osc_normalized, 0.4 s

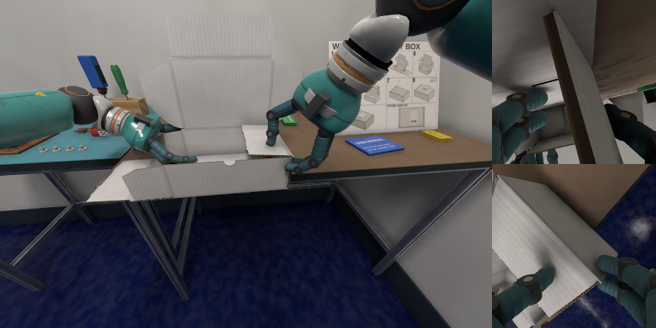R 457 -107 884, 36 32 -88, -65 -59 -48, 42, tips 0 -28 144, 12 30 146, -12 31 146. L 566 87 834, 1 -87 -50, 95 -14 27, 53, tips 0 36 146, 12 -34 147, -12 -34 147. Base. Head -6 35. Camera 194 -10 1043, 82 -8 -57, -10 -99 0

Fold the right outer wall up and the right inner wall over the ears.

[0.007, 0.015, -0.032, -0.089, 0.091, 0.052, 0.33, 0.000, -0.012, 0.005, 0.000, 0.012, 0.007, 0.000, 0.010, 0.009, -0.001, 0.002, -0.003, -0.006, -0.004, -0.005, 0.19, 0.000, 0.000, 0.000, 0.000, 0.000, 0.000, 0.000, 0.000, 0.000, 0.000, 0.000, 0.000, 0.000, 0.000]
